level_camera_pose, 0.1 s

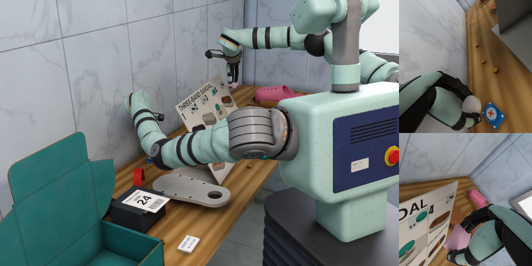R 114 427 1451, 0 100 0, 30 0 95, 41, tips 13 11 105, 20 64 105, 6 64 105. L -198 607 1349, 1 100 0, -3 0 -100, 28, tips 13 -18 104, 20 -58 106, 6 -59 106. Base. Camera 695, -1 40 92, 100 2 0
R528607613500600500530500595041t500500500i500500500m500500500 L451652587501600500497500400028t500500500i500500500m500500500 B500500500

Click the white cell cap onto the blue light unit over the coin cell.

R529607613500600500530500595027t501510499i499496500m500494499 L451654587500600500490500401013t502491498i499504499m499505498
